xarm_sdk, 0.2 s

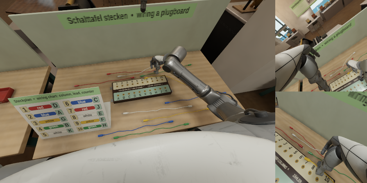R 614 -219 930, -5 21 -98, 98 21 0, 15, tips 16 29 123, 18 72 124, 7 47 80, -11 43 71. L 553 -106 1361, 0 0 -100, -100 0 0, 73, tips 9 10 133, 16 -112 134, 6 -47 80, -11 -44 71. Base. Head -10 59. Camera 123 -14 1498, 50 -9 -86, -18 -98 0
right.set_servo_cartesian([613.7, -218.9, 929.8, -179.9, -12.3, 102.1])
right.set_gripper_position(119)
right.move_thumb(16.1, 28.9, 122.5)
right.move_index(17.6, 72.4, 124.1)
right.move_middle(6.6, 46.8, 80.0)
right.move_ring(-11.0, 43.4, 71.0)
left.set_servo_cartesian([552.7, -105.9, 1360.7, 179.9, 0.1, -90.0])
left.set_gripper_position(602)
left.move_thumb(8.7, 10.1, 133.0)
left.move_index(16.4, -112.2, 134.0)
left.move_middle(6.5, -46.9, 80.3)
left.move_ring(-10.5, -43.6, 71.3)
base.move(0.0, 0.0, 0.0)
head.move(-10.4, 59.0)

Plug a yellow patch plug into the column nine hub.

right.set_servo_cartesian([614.7, -212.8, 916.2, -180.2, -26.8, 100.2])
right.set_gripper_position(122)
right.move_thumb(16.4, 28.5, 122.7)
right.move_index(17.5, 72.4, 124.0)
right.move_middle(6.6, 46.8, 80.1)
right.move_ring(-11.0, 43.4, 71.1)
left.set_gripper_position(605)
left.move_thumb(8.8, 9.9, 133.1)
left.move_index(16.3, -112.5, 134.8)
left.move_middle(6.6, -47.5, 80.6)
left.move_ring(-10.4, -43.1, 71.8)
base.move(-0.1, 0.0, 0.0)
